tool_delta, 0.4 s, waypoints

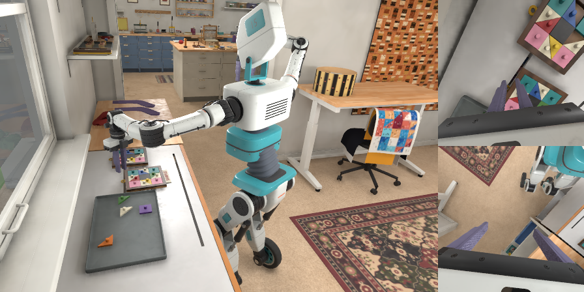R 181 406 1807, 0 100 0, -70 0 -72, 128. L -428 727 1201, -1 100 0, 53 1 85, 25. Base. Camera 786, 2 44 90, 100 -5 0

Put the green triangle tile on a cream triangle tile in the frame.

R500500500500500500500 L380395504499499493501 B500500500
